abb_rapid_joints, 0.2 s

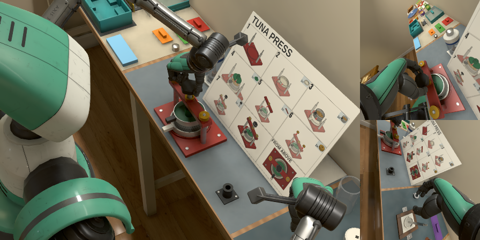R joints 52 78 -27 110 101 -76 -22, 465 -303 169, 0 -1 -100, 64 76 -1, 34, tips 15 22 124, 23 71 126, 6 71 125, -10 40 66, -21 39 60. L joints 138 20 -127 98 112 -102 157, 463 149 155, 0 0 -100, 13 -99 0, 40, tips 15 -19 124, 23 -74 125, 6 -74 125, -10 -40 65, -22 -39 58. Torso joints 234. Base. Camera 20 -672 1041, 30 60 -74, 89 -46 -1
T_ROB_R: MoveAbsJ [52.0,77.8,-26.8,110.1,101.5,-75.9,-22.3], vmax, fine, tool0;
T_ROB_R: g_MoveTo 33.8;
T_ROB_R: Set_thumb [15.0,22.2,124.2];
T_ROB_R: Set_index [23.3,70.9,125.7];
T_ROB_R: Set_middle [6.0,71.2,125.3];
T_ROB_R: Set_ring [-9.7,40.0,65.8];
T_ROB_R: Set_little [-21.5,39.0,59.7];
T_ROB_L: MoveAbsJ [137.5,19.5,-127.3,97.9,112.3,-101.7,157.2], vmax, fine, tool0;
T_ROB_L: g_MoveTo 39.5;
T_ROB_L: Set_thumb [15.1,-19.4,124.4];
T_ROB_L: Set_index [23.5,-74.2,125.0];
T_ROB_L: Set_middle [6.0,-73.7,125.2];
T_ROB_L: Set_ring [-9.8,-40.3,64.7];
T_ROB_L: Set_little [-21.6,-39.1,58.2];
Set_torso [233.6];
Set_base [0.0,0.0,0.0];

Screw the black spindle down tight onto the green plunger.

T_ROB_R: MoveAbsJ [52.2,77.7,-26.9,110.1,101.4,-76.0,-22.2], vmax, fine, tool0;
T_ROB_R: g_MoveTo 33.7;
T_ROB_R: Set_thumb [15.2,21.6,123.7];
T_ROB_R: Set_middle [6.0,71.3,124.7];
T_ROB_R: Set_ring [-9.8,40.8,65.1];
T_ROB_R: Set_little [-20.7,39.2,59.2];
T_ROB_L: MoveAbsJ [141.3,26.1,-126.2,111.4,97.5,-93.7,138.4], vmax, fine, tool0;
T_ROB_L: g_MoveTo 23.7;
T_ROB_L: Set_thumb [18.1,-54.3,112.9];
T_ROB_L: Set_index [21.5,-56.2,121.1];
T_ROB_L: Set_middle [6.0,-56.7,119.2];
T_ROB_L: Set_ring [-9.8,-40.3,61.7];
T_ROB_L: Set_little [-20.4,-39.5,55.5];
Set_base [-0.1,0.0,0.0];
